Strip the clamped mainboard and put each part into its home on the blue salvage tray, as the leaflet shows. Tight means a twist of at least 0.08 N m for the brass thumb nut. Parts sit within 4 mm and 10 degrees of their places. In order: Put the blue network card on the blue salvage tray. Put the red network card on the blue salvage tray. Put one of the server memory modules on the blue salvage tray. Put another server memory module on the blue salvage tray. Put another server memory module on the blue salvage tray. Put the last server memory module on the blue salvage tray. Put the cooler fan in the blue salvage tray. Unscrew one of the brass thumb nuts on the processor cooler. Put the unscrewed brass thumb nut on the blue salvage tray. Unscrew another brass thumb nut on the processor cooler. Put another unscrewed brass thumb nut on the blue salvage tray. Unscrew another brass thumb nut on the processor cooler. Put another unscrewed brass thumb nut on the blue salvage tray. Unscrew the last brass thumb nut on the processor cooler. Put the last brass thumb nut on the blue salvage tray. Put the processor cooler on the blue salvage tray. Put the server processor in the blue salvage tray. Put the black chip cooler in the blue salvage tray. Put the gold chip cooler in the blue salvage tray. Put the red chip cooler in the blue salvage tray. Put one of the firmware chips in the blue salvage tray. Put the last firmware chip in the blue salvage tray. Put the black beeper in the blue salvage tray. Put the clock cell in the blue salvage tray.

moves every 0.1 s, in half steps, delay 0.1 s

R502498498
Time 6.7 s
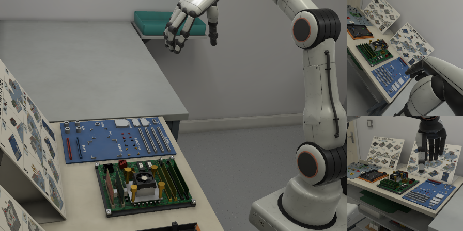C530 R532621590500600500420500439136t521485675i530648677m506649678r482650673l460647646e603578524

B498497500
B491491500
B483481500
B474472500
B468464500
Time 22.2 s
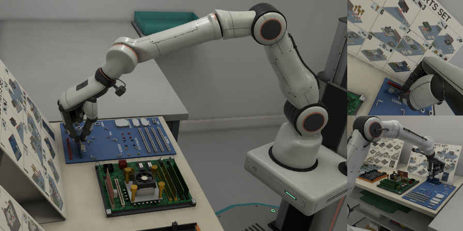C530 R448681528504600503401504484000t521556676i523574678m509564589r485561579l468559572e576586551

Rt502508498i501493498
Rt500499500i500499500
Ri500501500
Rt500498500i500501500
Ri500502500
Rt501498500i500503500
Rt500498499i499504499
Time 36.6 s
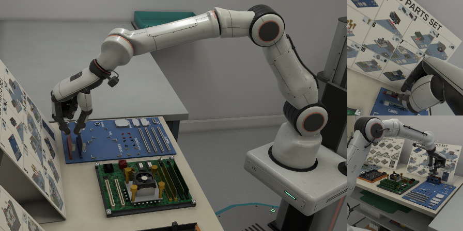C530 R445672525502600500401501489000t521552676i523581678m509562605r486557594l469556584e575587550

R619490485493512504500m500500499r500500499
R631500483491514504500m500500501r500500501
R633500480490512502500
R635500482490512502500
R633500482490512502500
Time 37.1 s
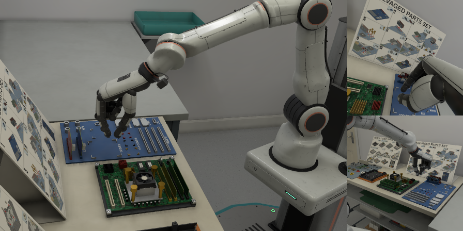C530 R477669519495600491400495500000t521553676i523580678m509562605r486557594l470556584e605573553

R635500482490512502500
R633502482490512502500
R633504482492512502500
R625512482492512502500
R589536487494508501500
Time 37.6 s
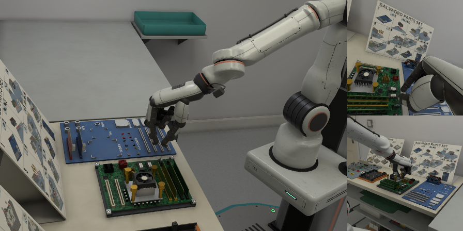C530 R512669514487598484401489513000t521553676i523580678m509562606r486557594l470556584e638571563

R553556491498504498500
R522544495
R506516499499500496500
hold
hold
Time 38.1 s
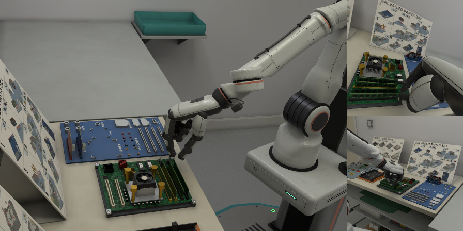C530 R522677513486597482402489516000t521553676i523580678m509562606r486557594l470556584e645572569

hold
R500500500
R498502500
hold
hold
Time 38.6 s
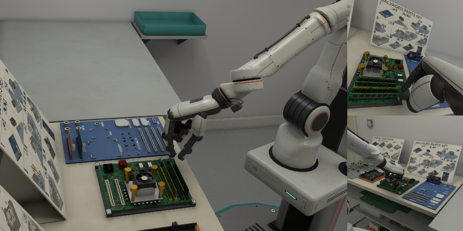C530 R522677513487597482402490516000t521553676i523580678m509562606r486557594l470556584e644572568

hold
R498510500
R500522500
R500528500
R502526498
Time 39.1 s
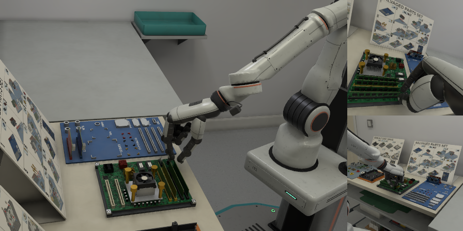C530 R522681512487597482402490516000t521553676i523580678m509562606r486557594l470556584e643572567

R501518494
R502508489
hold
hold
hold
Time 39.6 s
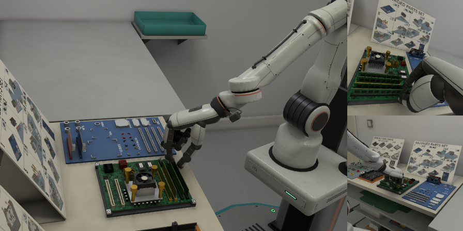C530 R522684511486597482402489517000t521553676i523581678m509562606r486557594l470556584e640571566

R497498496t500501500i500501500
Rt500504500
R497500496
hold
Rt500503500
R499496496t500503500
R500494492504500501500t500507497i501492497m500500498r500501498l500500499
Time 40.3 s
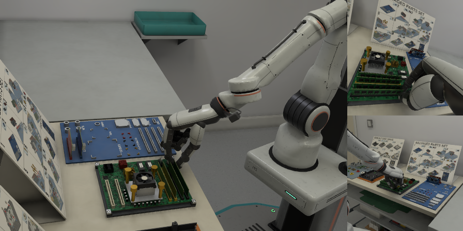C530 R522684511487597482402489517000t522557676i523580678m509562606r486557594l470556584e639571566

R501488485509500504500t502521491i504478491m500499495r500500496l500500497
R501480484513498505500t504533484i507464483r500500496l501500496
R501474484513498505500t506533483i508461480m500500495r500500496l501501496
R501474484509498504500m500500495r500500496l501501496
Rt506532484r500500496
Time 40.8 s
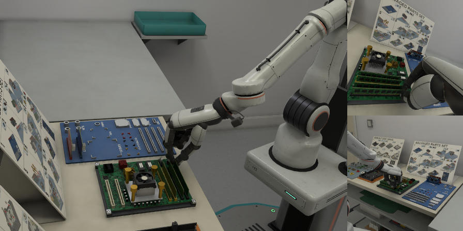C530 R522681511484598491402485517000t520564674i523578677m509562601r486557590l470556580e638571567

Rm500500496r500501496l500501497
Rm500500496r500501496l500501497
R498496490500496502500t506529486i507465483m500500496r500501496l500501497
R497486486513496503500t505523490i506471487m500500496r499501496l500501497
R498474482524498505500t504516493i504478491m500500496r499501496l500501497
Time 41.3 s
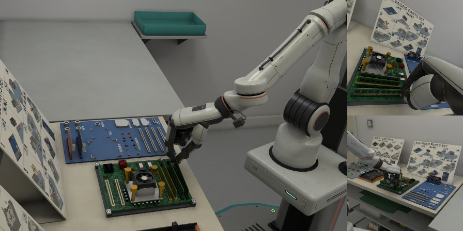C530 R522680510483598494403484516000t520564674i523579677m509562594r486558583l470558575e638571567

R499476478524494505500t503509497i503485495m500501496l500501497
R504494479518488500500t503505498i502489496m500501497r500502498l500501498
R503502475513478495500t503502500i502490497m500502498
R504506471513466493500t504500500i501492497r500502499
R506506472512456491500t507500501i500494498r499502500
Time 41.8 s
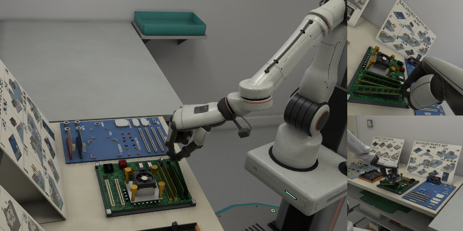C530 R522677507481598511402481504000t516563673i523580678m509564589r486560579l469560572e634570565

R506506478512454491500t505502500i500496499
R503502487507470494500t503503499i500498499m500499501l501500501
Rt502504498r500500501
Rt501504499m500499502l501499502
Rt501503500i500497500m500499503r500499502l501499502
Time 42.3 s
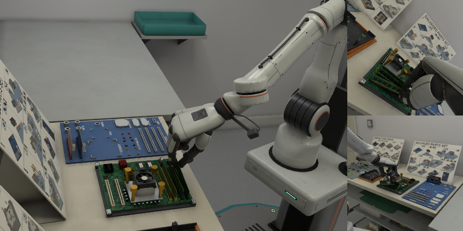C530 R523678502484597515404488474000t521559675i523579677m510564589r485561580l469560572e634570565

Rm499499504r500499503l501499503
Rt501505498i501494498m499500502r500499501l501500501
R500496502498500500500t501506498m500501499r500500499l500500499
R499488506491500498500t501507498i501493498m500501497r500501497
R498480511485500495500
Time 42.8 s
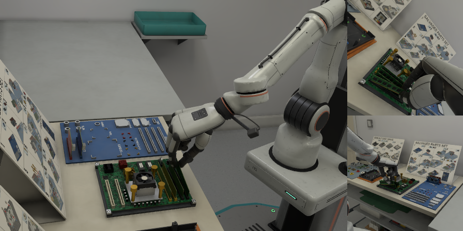C530 R523678502483598514404487474000t521560676i523579677m509563592r486560582l469559574e635571565

R495480517481500496500t501508497i501492498m500500498l500501499
R494486520481502496500
R494490522478502494500t501510496i502491497
R495492524478500494500t501512496i502489496l501500500
R486492532483500497500t501514495i502487495
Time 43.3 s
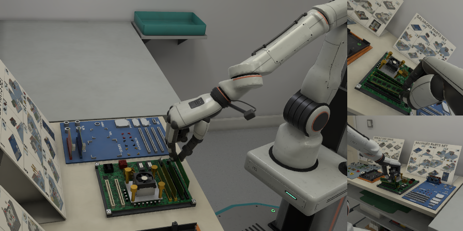C530 R523674505488599497404488477000t521560675i523579678m509564590r486561580l468559572e642572567

R476494544490502500500t501516495i502486495
R473498555494502501500t502517493i503484494
R471500557496500503500
R470500560496500503500
R470500560i502484494
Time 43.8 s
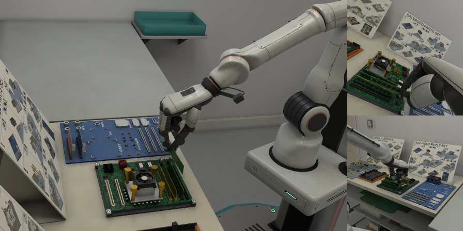C530 R517673516489598487403486478000t521561675i524578678m509564590r486561580l469559572e645572564

R472500559498502502500
R471500557496500503500
R467502564496500503500
R459500576496500503500
R457502587495500503500
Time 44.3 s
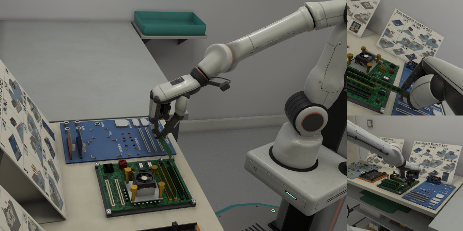C530 R509673532487598483404483479000t521561675i523578678m509564590r486561580l469559572e640571559

R452508594495502503500
R451518596495502503500
R462538571496500503500
R478558543
R493546516
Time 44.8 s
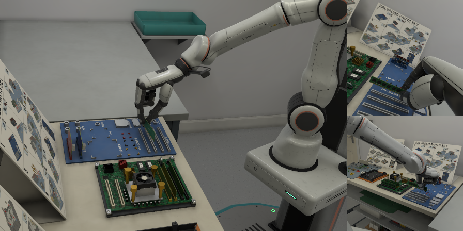C530 R497677555485596477404480480000t521561675i523578678m509564590r486561580l469559572e623570559

R500518502502500502500
Rt501515495i502486495m500500499r500501499
Rt501510497i501491497
Rt500507498i500495498
hold
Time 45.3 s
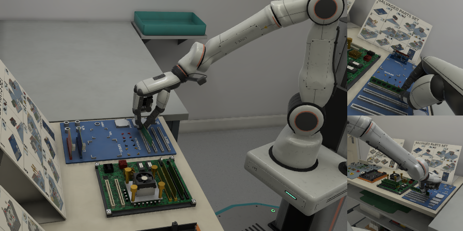C530 R495683557484596478404479479000t521560675i523578678m509564589r486561580l469559572e618570561

Ri501494498
hold
hold
R504498499496502499500
R506498501491506496500
R505502503491506496500
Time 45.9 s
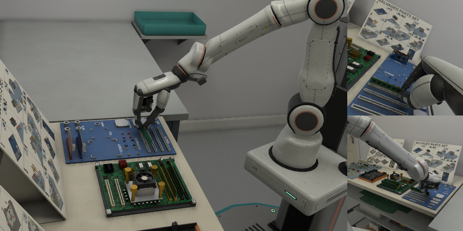C530 R496683556484596477404479480000t521560675i523579678m509564589r486561580l469559572e618570561

R500504502493504497500
R498506498
R498504498
R500504500504502501500
R502504502509502504500
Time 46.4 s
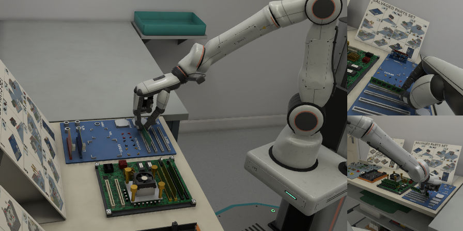C530 R496684556486595472403481484000t521560675i523579678m509564589r486561580l469559572e617571561

R504504497513500503500
R503502495513500503500
R501502494513502505500
R501502494513502503500
R503500495509500502500
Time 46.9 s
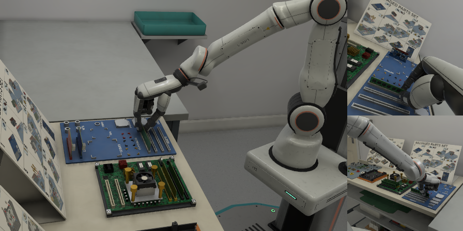C530 R496685556482597483404479484000t521560675i523579678m509564589r486561580l469559572e620570560

R502498500502500502500t500508497i501493498
Ri501494498
R500500500
Rt501507498
Rt501505499i501495499
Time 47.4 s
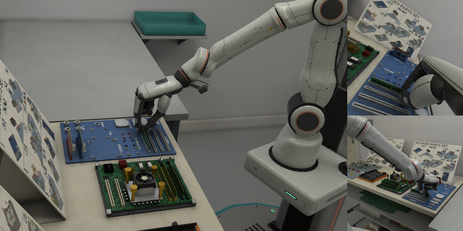C530 R496686556481597486404479483000t520561675i523580678m509564589r486561580l469559572e621570560

Rt500502500i500498500
Rt500499500i500501500
hold
Rt500498499i500502499
hold
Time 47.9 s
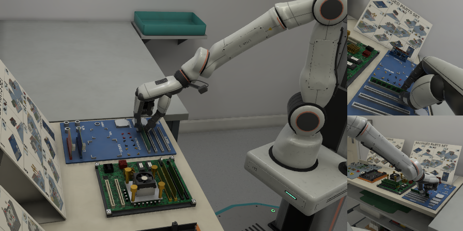C530 R496686556481597486404479483000t520559676i523581678m509564589r486561580l469559572e621570560

hold
Rt500497500m500499503r500499502l500499502
Rt501495501i500499501r500500505
Rt501495501m500500507r500499506l501497507
Rt501495501i500499500m500499506r500499504l501499504
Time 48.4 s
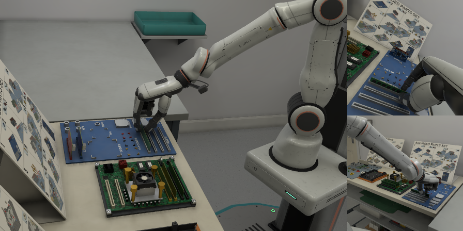C530 R496686556481597486404479483000t521556675i523582678m509563591r486561583l468558574e621570560

Rt500495502r500499503
Rt500495502m500500503r500500503l500500502
Rt500495502m500500503r500500503
R502494500t500495501m499500503r500499502l500500502
R504472501t500494501m499500503r500499502l501500502
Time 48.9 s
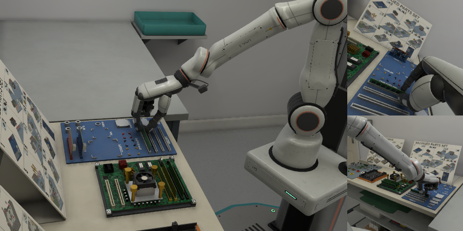C530 R496685556481597486404479483000t521554676i523582678m509562599r486560588l469557580e621570560

R504456501m500500503r500499501
R502468502t500499500m500500503r500499502l501500502
Rt500502499m500500503r500499502l500499502
R500500500m500500503r499499502
Rt500502500r500499502l500499502
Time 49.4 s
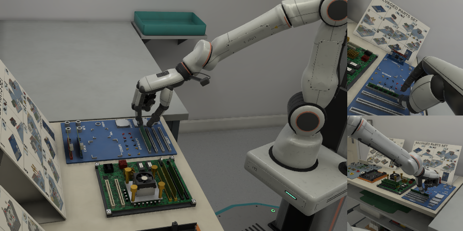C530 R496679556481597486404479483000t521550677i523582678m509562603r486558591l469556583e626570559

R505494493t500499500m500500502r500499502
R513480475498504498500t500501500m499500500r500500501
R522474457497510496500t500501500m500500501r500500501l501500501
R524482450497510496500m500500499r500500499l501500500
R524494450497510496500m500500498l501500499
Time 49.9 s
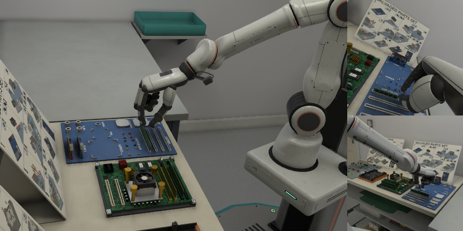C530 R500676550482597486403480488000t521551676i523582678m509562605r486557593l470555585e631570558

R523500454497508495500i500499500m500500498l500500498
R523500454497508495500r500500499
R522498457497508496500t500501500m500500502r500500501l500500501
R518498461498508498500m500500501
R517500464497508496500r499500500l501500500
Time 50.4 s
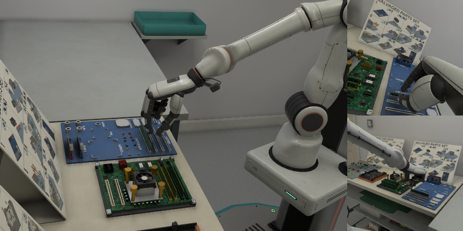C530 R506676538484598486401483496000t522552677i523581678m509562604r486557593l470555584e639571559

R517498466497506496500t500501500r500500501l501500500
R517498466497506496500m500500501l500500501
R517500464495508497500r500500501l500500501
R518500459495508497500
R522500457497508496500
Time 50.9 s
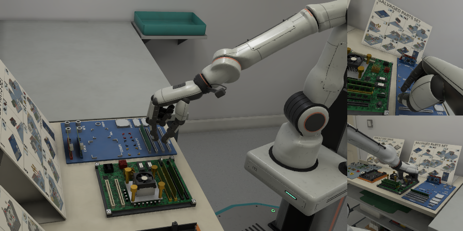C530 R510676529485598484401486504000t522553677i523581678m509562605r486557594l470555585e642571562

R522498457497508496500
R521500455495508497500
R523504452495510497500
R527512443495512497500
R524512450495510497500
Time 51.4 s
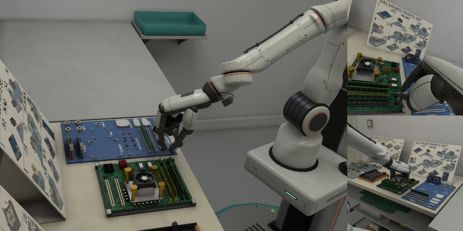C530 R516676516486598483402488513000t522553677i523581678m509562606r486557594l470555585e643572565

R513506473t500499500
hold
hold
hold
hold
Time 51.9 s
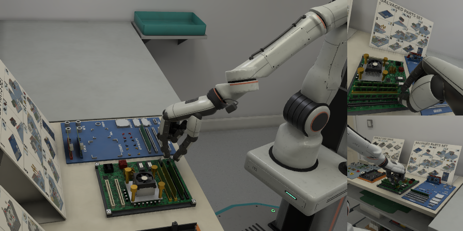C530 R518677511486597482402489517000t522552677i523581678m509562606r486557594l470555585e641571566

hold
R498500502
hold
R500500502
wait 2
R500512500
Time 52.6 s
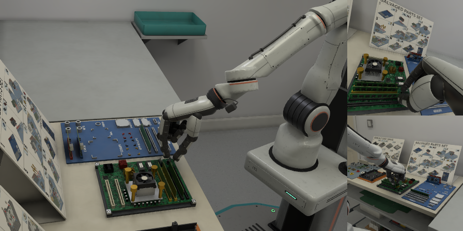C530 R518677511486597482402489517000t522552677i523581678m509562606r486557594l470555585e641571566

R500524500
R500528500
R502524498
R503518493
R502508491
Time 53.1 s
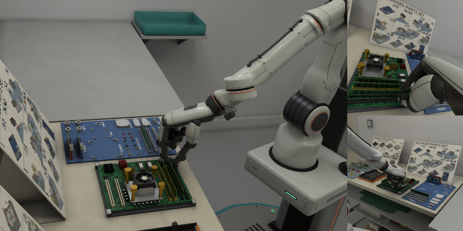C530 R518683511486597482402489517000t522552677i523581678m509562606r486557594l470555585e637571564

R501502494
Ri500499500
hold
R500500500
Ri500498500
Rt501502500i500499500
R498500498t500505500
hold
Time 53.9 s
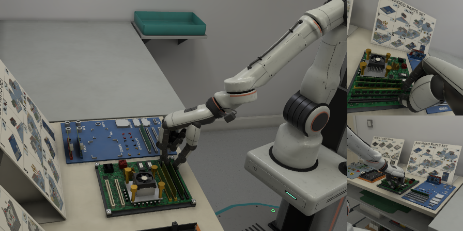C530 R518684510486597482402489517000t521553677i523581679m509562606r486557594l470555585e636571564

Rt501506500
R498502500t501503499i500497499
Rt502512496i502487496m500500498r500500498l501500498
Rt504526490i505474490m500499495r500500496l501500496
R501498494504500501500t505539482i507462481r500500496
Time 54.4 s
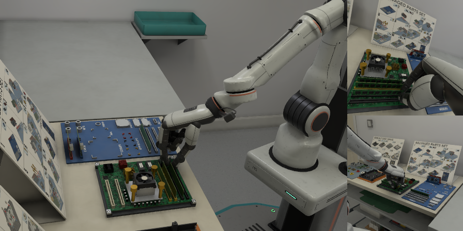C530 R518684510486597482402489517000t521559676i523579678m509562604r486557593l470555584e636571564

R504490489509500502500t505537481i507461479m500500495r500500496l501501496
R505480485513498505500i506461479m500500495r500500496l501501496
R505474485516498507500t507534483r500501496
R503476487t507534483m500500496r500501496l500501497
R502494491504500501500t508534483m500500496r500501496l500501497
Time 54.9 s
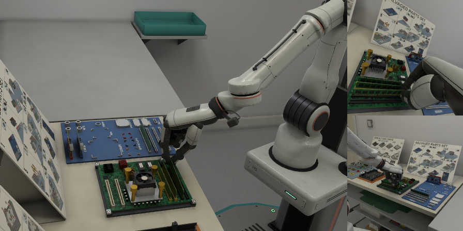C530 R518680508483598492402484516000t518563674i524577678m509561597r486557586l470557578e635571564

R501500496m500500496r500501496l500501497
R501500496m500500496r500501496l500501497
R501498494500498500500t508532484i507463481m500501496
R500488492513498501500t507525489i506470486r499502498l500501498
R501478487524498505500t506518493i504476490m500501497r499502498l500501498
